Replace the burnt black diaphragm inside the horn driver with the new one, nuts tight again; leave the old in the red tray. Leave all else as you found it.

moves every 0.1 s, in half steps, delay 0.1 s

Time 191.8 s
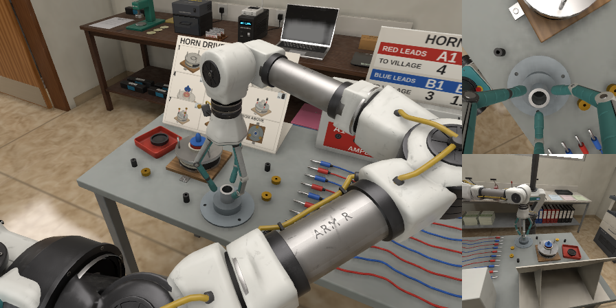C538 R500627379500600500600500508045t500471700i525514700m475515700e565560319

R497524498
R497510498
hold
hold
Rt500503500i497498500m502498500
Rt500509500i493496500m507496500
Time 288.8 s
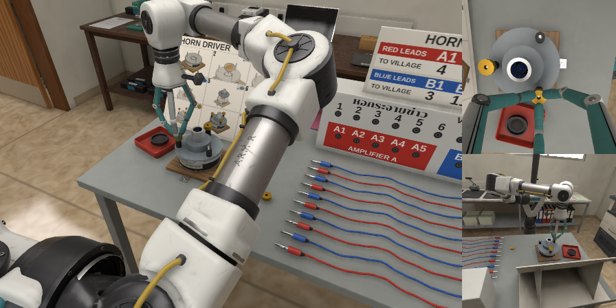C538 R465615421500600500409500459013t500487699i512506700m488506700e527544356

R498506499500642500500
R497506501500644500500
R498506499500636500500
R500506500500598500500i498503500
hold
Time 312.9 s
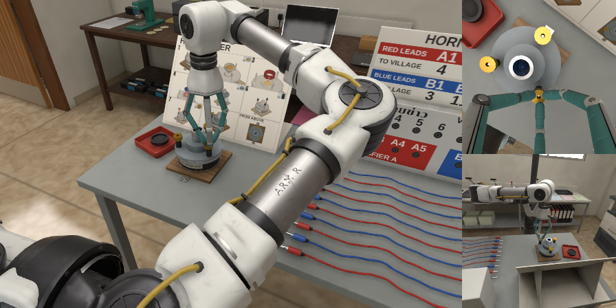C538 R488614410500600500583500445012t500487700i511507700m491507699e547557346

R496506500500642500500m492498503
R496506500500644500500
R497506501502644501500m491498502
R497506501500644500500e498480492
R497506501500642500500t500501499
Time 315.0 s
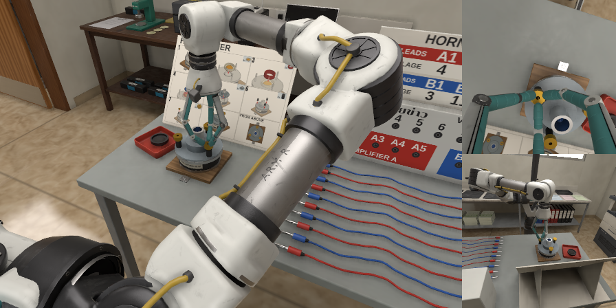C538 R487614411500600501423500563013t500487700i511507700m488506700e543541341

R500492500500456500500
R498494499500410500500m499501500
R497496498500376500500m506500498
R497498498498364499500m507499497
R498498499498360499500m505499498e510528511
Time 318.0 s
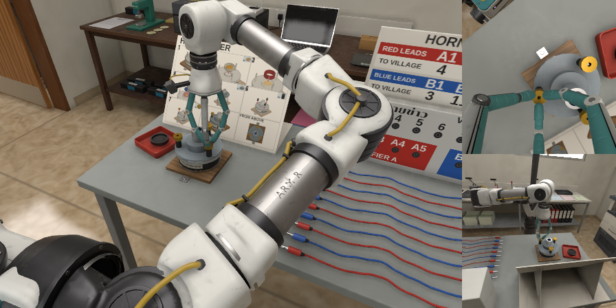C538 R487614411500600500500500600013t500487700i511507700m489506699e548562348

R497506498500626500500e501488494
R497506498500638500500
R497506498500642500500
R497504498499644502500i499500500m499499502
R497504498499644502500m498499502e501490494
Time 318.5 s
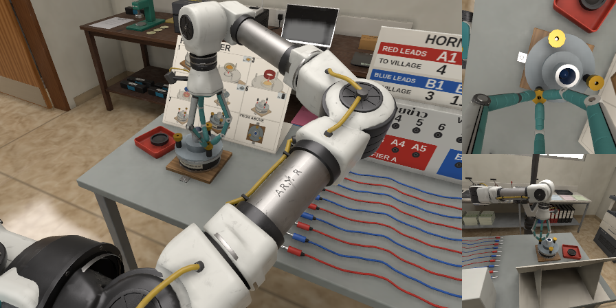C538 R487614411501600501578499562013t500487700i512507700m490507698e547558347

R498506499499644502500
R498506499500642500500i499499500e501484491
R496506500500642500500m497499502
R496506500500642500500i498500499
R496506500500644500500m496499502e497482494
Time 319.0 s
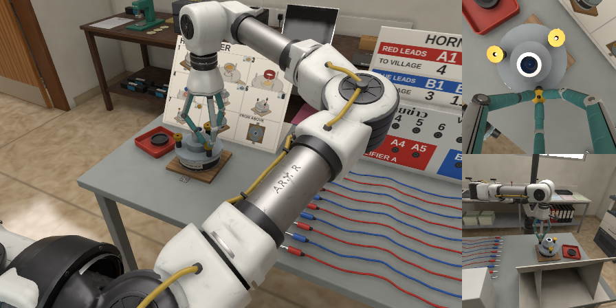C538 R487614411500600500593500464013t500487700i512506700m491506699e547554345

R497506498500644500500m496499502
R497506498500644500500
R498506499500642500500i498500500m495500503
R497506501500642500500e499480490
R497506501501644498500t500501500i498500500m494501503
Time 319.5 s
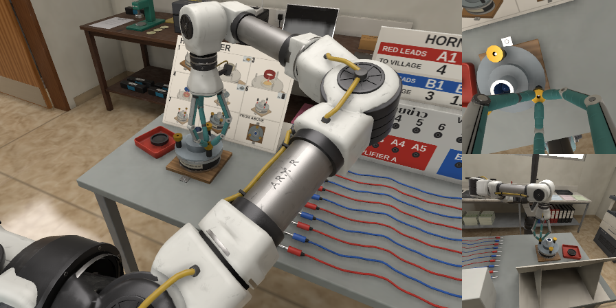C538 R487614410500600500515500401012t500487700i511506699m491505699e546550344

R497506501501644498500
R498506499501644498500
R498506499500642500500m493501503
R498506499500644500500
R498506499500644500500i500499500
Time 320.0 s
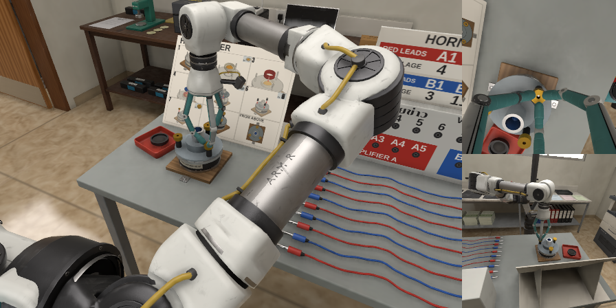C538 R487614411500600500422500437012t500487700i510507700m490506699e544544342

R498506499498644499500
R498506499498642499500i501500500m493501502
R498508499498642499500
R498508499500636500500e488476493
R498506499500598500500
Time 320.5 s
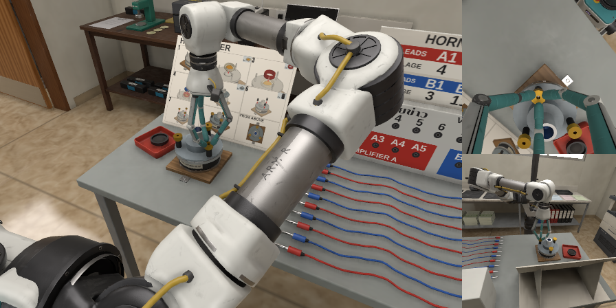C538 R487614411500600500407500536013t500487700i511506700m489506699e542539340

Rm494502503
Rt500501499
R501506498
hold
hold
R500498500
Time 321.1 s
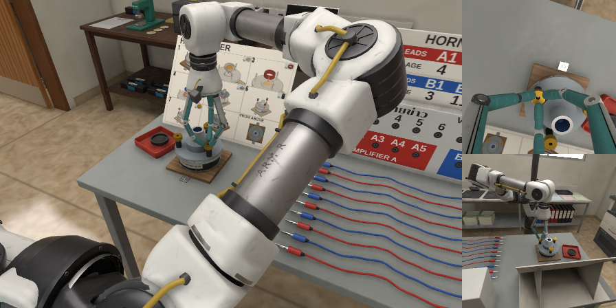C538 R487614411500600501422499563013t500488699i511506700m489506699e541537339

R500492500498494499500t500500501
R498492499498456499500
R497494498500410500500m500500499
R498496496500376500500m504499498
R499498497500364500500m505499498e514532511
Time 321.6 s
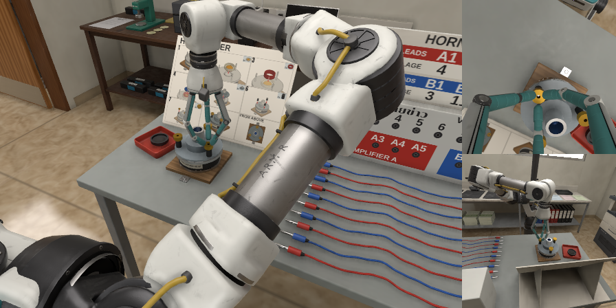C538 R487613411500600500404500526015t500488700i511507700m486507700e543540340

R498498499501360498500
R497498498501360498500
R497498498501360498500
R498500499498360499500e508532514
R497498501498360499500
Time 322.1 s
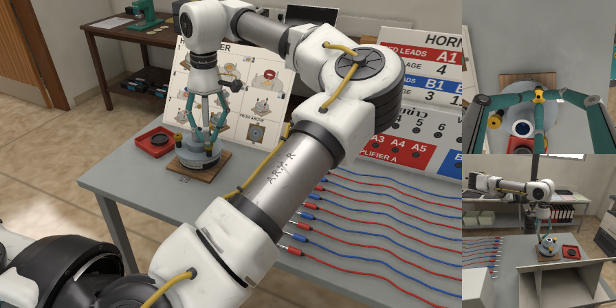C538 R488613411500600500436500423013t500488700i511507700m489507700e545546342

R497496498500360500500
R497498498500360500500e507524509
R498498499500360500500
R497498498501360498500
R496500500501360498500
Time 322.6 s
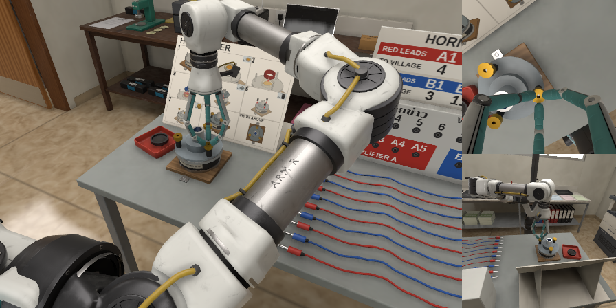C538 R487613411500600500524500403013t500488700i511507700m489507700e546551344

R498500499500358500500
R498498499500358500500e505522508
R498498499500360500500
R497496498500360500500
R497496498500360500500
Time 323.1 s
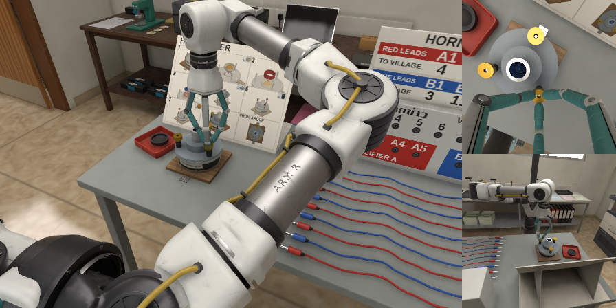C538 R487613411500600500596500472013t500488700i511507700m489507700e547556346

R497498498500360500500e503520506
R498500499500360500500
R498498499501360498500
R498498499500358500500
R497498498498358499500
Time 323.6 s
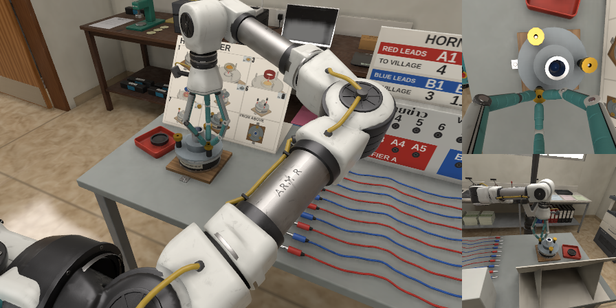C538 R487613411500600500572500569013t500488700i511507700m489507700e547560348

R496498500500360500500e500518507
R497498498501360498500
R498498499500360500500
R498498499500366500500
R497506501498406499500
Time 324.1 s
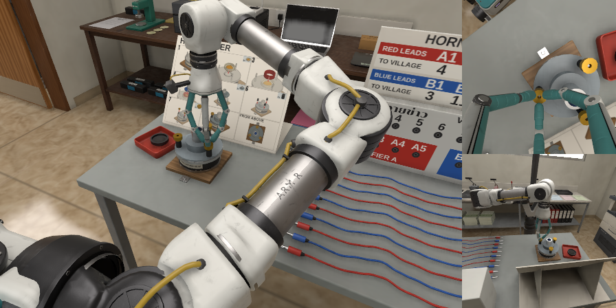C538 R487614411500600500469500595013t500488700i511507700m489507700e547564349

R497510498501458498500
R497510498501532498500e501498498
R497506498500588500500e504492493
R498506499500626500500
R498506499499638502500t500499500
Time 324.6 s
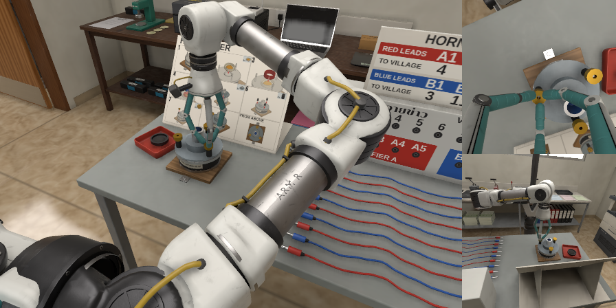C538 R487614411500600501496499600013t500488700i511507700m490508699e547563349

R499506497500642500500m499497501
R498506496499644502500e502488492
R498506496500644500500t500499500
R497506498500644500500
R497506498500642500500m497496502
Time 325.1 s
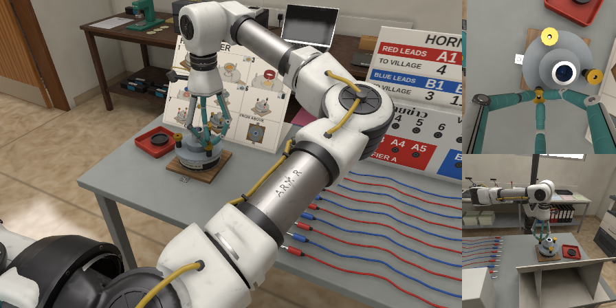C538 R488614411501600501585499553013t500487699i512507700m491508699e547560347

R497506498499642502500
R497506498501642503500m496495502e501488494
R497506498502644501500
R496506500500644500500m495496502
R496506500500644500500t500501500m495496502e499486495
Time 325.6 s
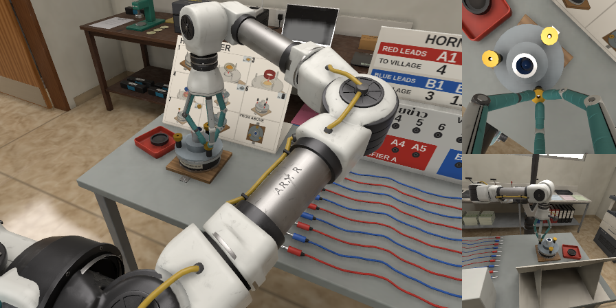C538 R488614410500600500589500454013t500486700i511507700m491506699e547556346

R496506500500642500500t500501500
R496506500502642501500m494496502
R496506500502644501500e501484491
R497506501500644500500m494497502
R497506501500644500500
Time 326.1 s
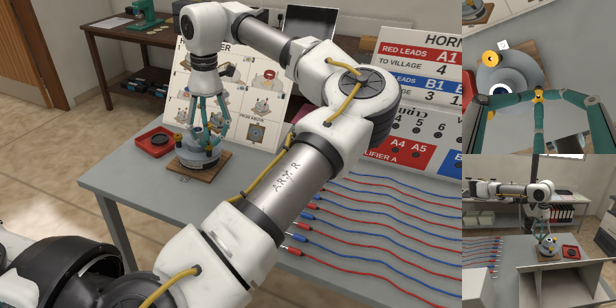C538 R487614410500600500505500400013t500487700i511507700m490505699e546552344

R497506501501642498500m494498502e496478491
R497506501501644498500t500501499
R497506501501644498500
R497506501500644500500e493478491
R500506500500642500500m494499502
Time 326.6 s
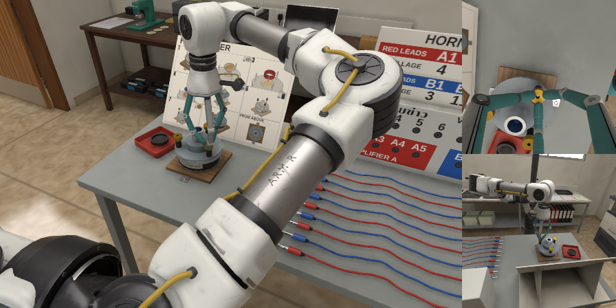C538 R487614410500600500416500446012t500488699i511507700m490505699e545546343

R502506501500642500500t500500501
R501506498500644500500m493500502
R501506498500644500500e488474493
R501506498498636499500t500499500m494500502
R500506500498596499500t500498500
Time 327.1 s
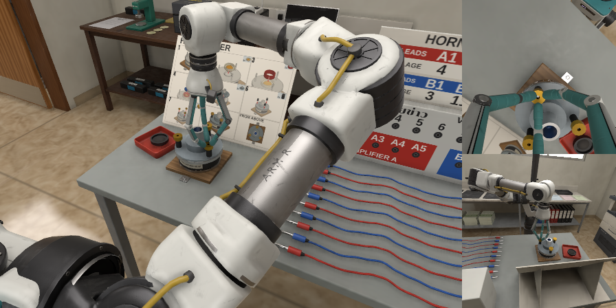C538 R487614411500600501410500545012t500489699i511507700m488505699e542540340

R500506500500552500500m495500502
hold
Rm495501502
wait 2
R501498498498502499500t500500501m495501502
R501492498498494499500
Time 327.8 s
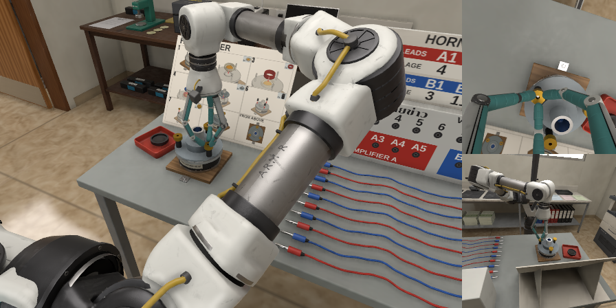C538 R487614411500600501422499563013t500487699i511507700m489506699e542539340

R501492498498456499500
R498492499500410500500m501500500
R497496498500376500500m504500499
R497498498500364500500t500500499m504500498e513530510
R497500498498362499500m503500499
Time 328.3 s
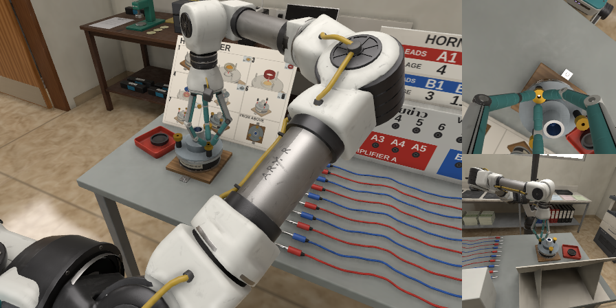C538 R487613411500600500401500516014t500487700i511507700m487507701e544543341

R497498498501360498500
R497498498501360498500
R498498499500360500500e510530511
R498498499498360499500
R498498499498360499500
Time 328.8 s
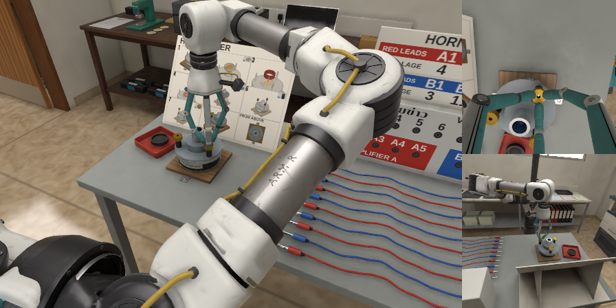C538 R487613411500600500436500423013t500487699i511507700m489507700e545548343

R497498498501358498500e506524510
R497498498500358500500
R498498499500360500500
R497498498500360500500
R498500499500360500500e504524509
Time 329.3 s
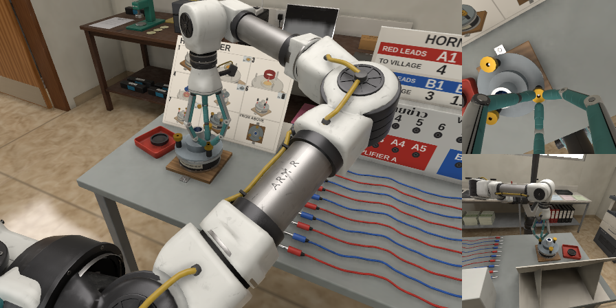C538 R487613411500600500534500406013t500487699i511507700m489507700e546554345

R498498499500360500500
R497498498500360500500
R496498500500360500500
R498500499500358500500e502520508
R498498499500358500500
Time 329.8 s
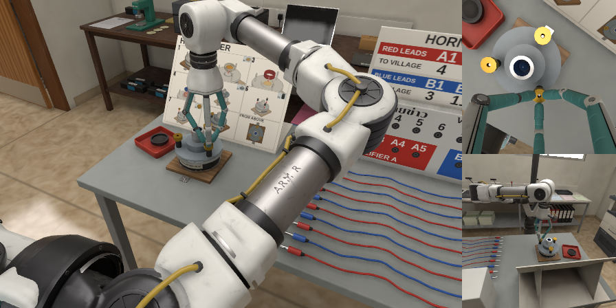C538 R487614411500600500598500482013t500487699i511507700m489507700e547558347

R497498498500360500500
R497498498500360500500
R498498499500360500500e500518507
R498496499500360500500
R498496499500360500500
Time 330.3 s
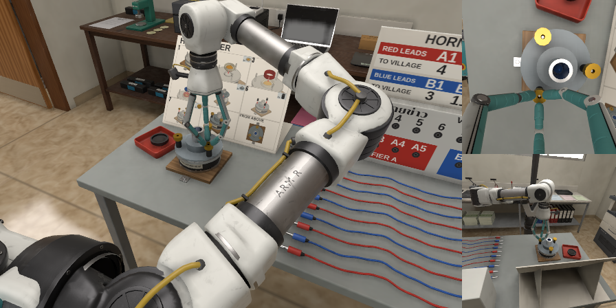C538 R487614411500600500565500576013t500487699i511507700m489507700e547561348

R497498498500360500500
R498500499500360500500e501518505
R497500498501366498500
R497504498501406498500
R497510498500458500500
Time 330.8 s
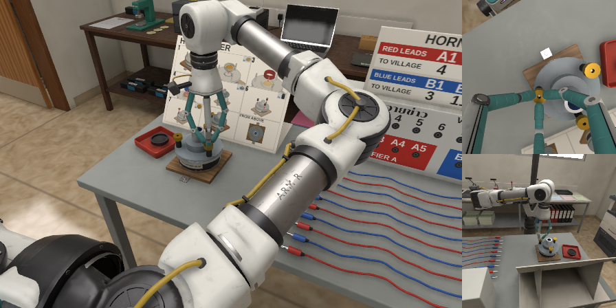C538 R487614411500600500469500595013t500487699i511507700m489507700e547564349

R498512499500528500500
R498506499500584500500
R498506499498620499500e502494497
R498506499498634499500
R498506499500638500500m497497501
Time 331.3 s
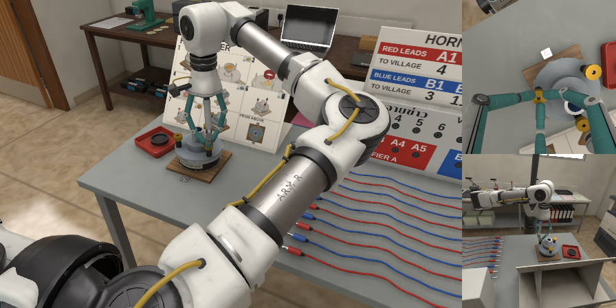C538 R487615411500600500514500599013t500487699i512506700m492509698e547564349

R498504496500638500500e501488494
R498504496499638502500m495497502
R498504496499638502500m495496502
R497504498499638502500
R497504498500636500500i499499500m494496502e502488492
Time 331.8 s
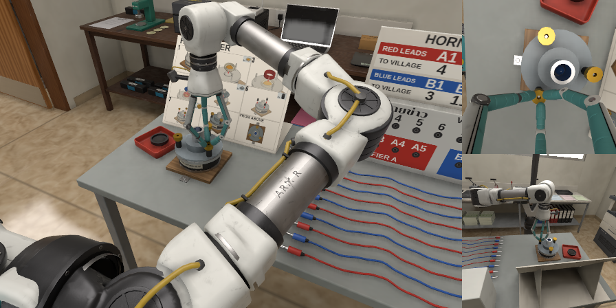C538 R488615411500600500587500550012t500487699i511507700m492508699e547561348

R497504498500636500500m493496502
R495504497500638500500
R495504497500638500500m493496503
R495504497502638501500m492496503e500484493
R495504497502638501500
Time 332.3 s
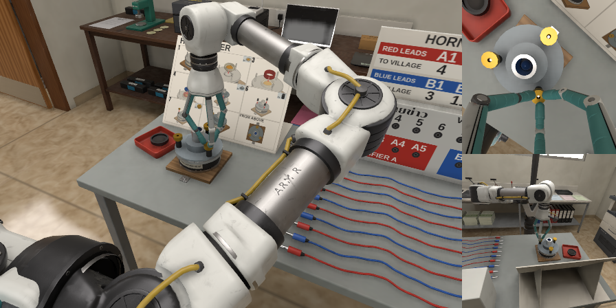C538 R488615411500600500589500454012t500487699i511506700m491507699e547557346

R496506500502638501500m491496503
R496506500500638500500m491497502
R495506501500630500500e496482495
R495506501500592500500m490497503
R496506500500550500500t500500501
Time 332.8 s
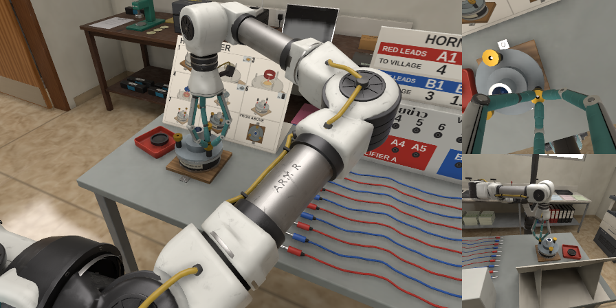C538 R488615410500600500511500401011t500488699i511506700m491506699e546552345

Rm489497503
Rm488497503
R497506501
Rt500497500i502501499m489501502
R497502501t500490500i507504500m483505502
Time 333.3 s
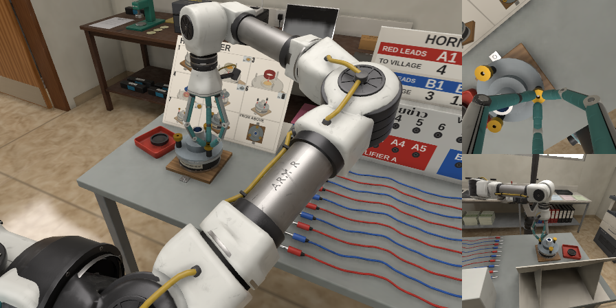C538 R487615410500600500498500400014t500486699i512507699m488504699e546552345

R497496501t500485500i509505500m479508501
R496494500t500491500m485508501
Rt500498500m503504499
R498502496t500502500i501501500m509501499
R499512497m509499499
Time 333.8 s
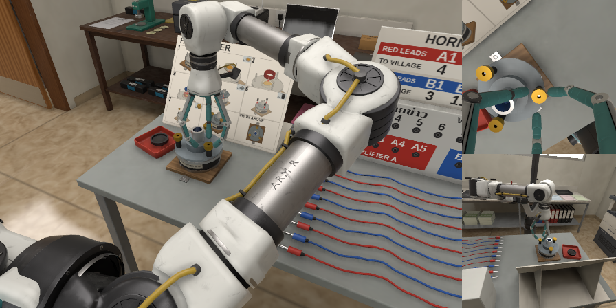C538 R487614411500600500498500400037t500476700i520511699m475513700e546552345

R498518499
R498518499
R497512498
hold
hold
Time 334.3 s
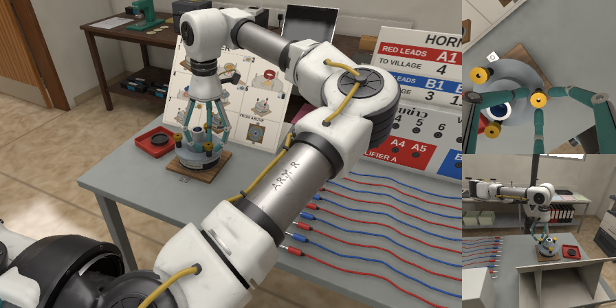C538 R487618410500600500498500400034t500476699i520512700m479512700e547553345

hold
Rt500505500i496497500m505497500
hold
Rt500505500i496498500m505497500
Rt500505500i496498500m505498500
Rt500501500i499500500m502499500
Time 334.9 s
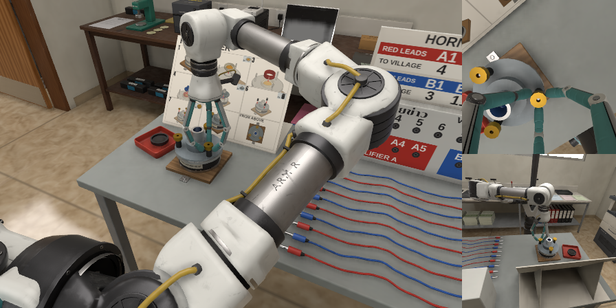C538 R487618410500600500498500400023t500482700i515509700m485509700e547553345

Rt500506498i493496498m508495497
Rt500511496i486492495m514491494
Rt500514495i483490493m518489492
R498498499500508500500
R498498499500522500500i485491494m516490494
R498498499500536500500m515489494
R498498499501542498500
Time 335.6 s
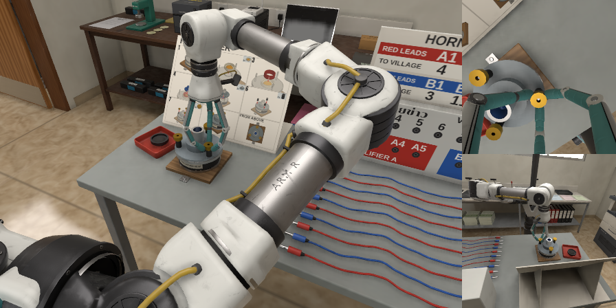C538 R487618411500600500487500401019t500483699i514507699m487509699e547553345

R498498499501544498500t500514495i482491492m516486492
R498498499500544500500t500516494i479490491m519484491
R498498499500540500500t500518494i476488490m521482490
R499496497500532500500i476489490m520482490
R499496497500522500500
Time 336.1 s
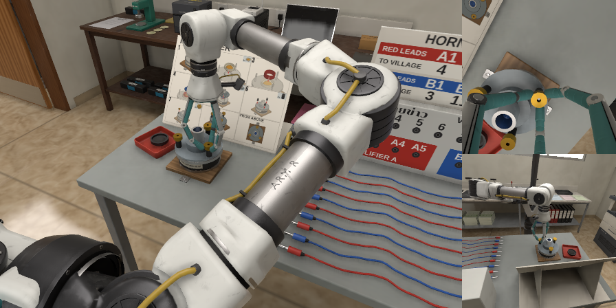C538 R487618411500600500459500409019t500484699i515507699m487509699e546552344

R499498497500518500500i475490490
R499498497500516500500
R499496497500516500500
R498498499500498500500
hold
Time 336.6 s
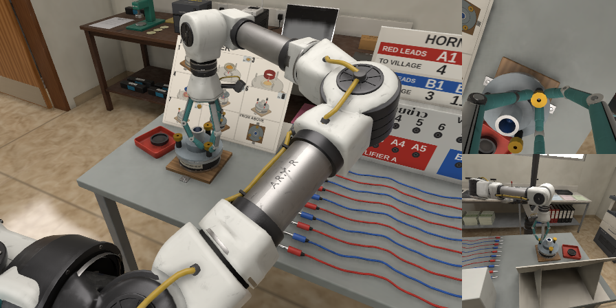C538 R487618411500600500451500413019t500484699i515507699m487508699e546552344

hold
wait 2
Rt500514495i479492492m517486492
Rt500505499i492497498m506495498
Rt500499500i501500500m499500500
Rt500499500i501501500m499501500
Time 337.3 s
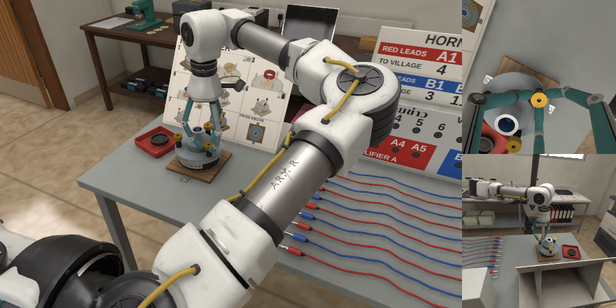C538 R487618411500600500453500412021t500483699i515508699m486508699e546552344

Rt500498500i501501500m499501500
Rt500498500i501501500m499501500
Rt500495500i504503500m495503500
Rt500489500i509506500m489506500
Rt500485500i513508500m486508500
Ri511507500m489506500
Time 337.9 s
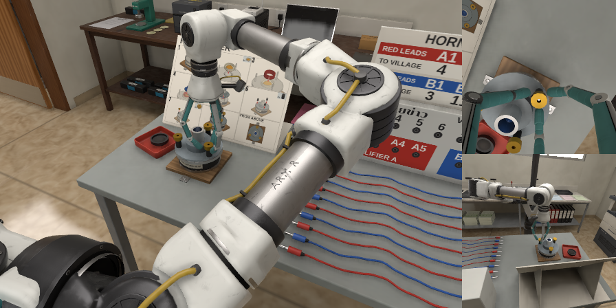C538 R487618411500600500452500412041t500473699i523513699m477514700e546552344

Ri506504500
Rt500498501
R497494498
R497478498
R498456496
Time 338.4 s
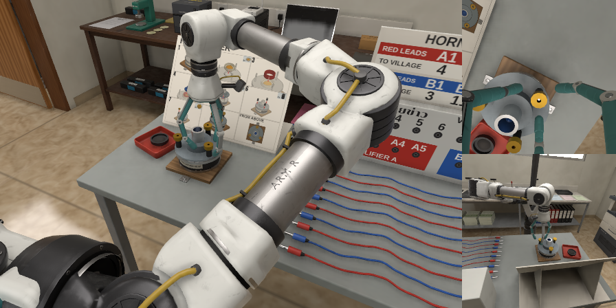C538 R487617411500600500452500412060t500463700i531518699m469518700e546552344

R497424489
R496400479
R494388455
R492390430e504456461
R490412406e518462446
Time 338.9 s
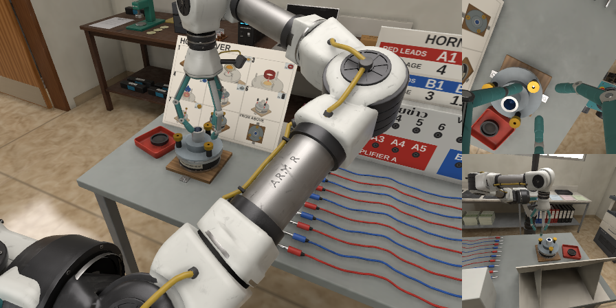C538 R487598404500600500452500412060t500463700i531518699m469518700e546544340

R489434392
R490462394
R492480407
R494490439
hold
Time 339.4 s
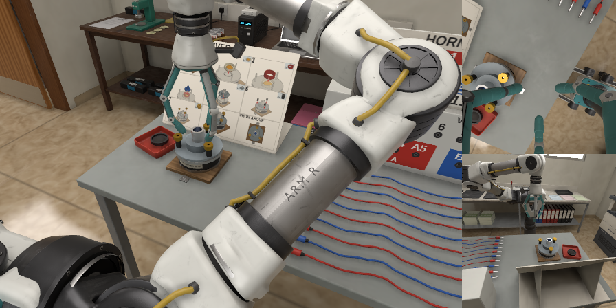C538 R485589384500600501452501412060t500464700i531518699m469518700e551540328

R496498491
hold
hold
hold
hold
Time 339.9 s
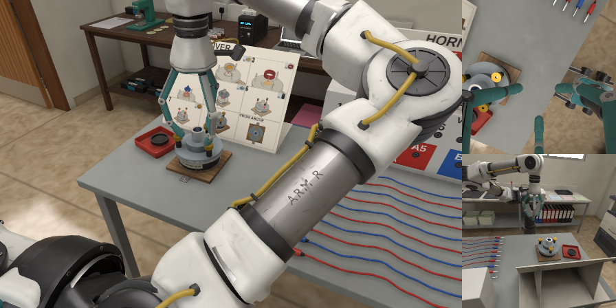C538 R485589383500600500452500412060t500464700i531518699m469518700e551540328

hold
hold
hold
hold
hold
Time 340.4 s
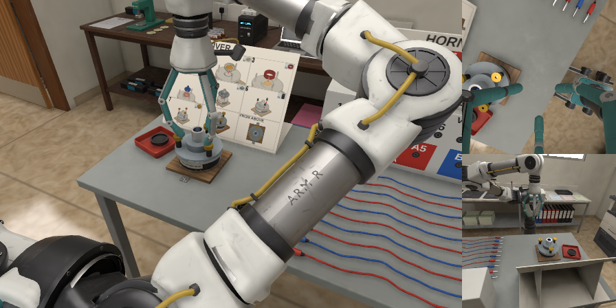C538 R485589383500600500452500412060t500464700i531518699m469518700e551540328

done
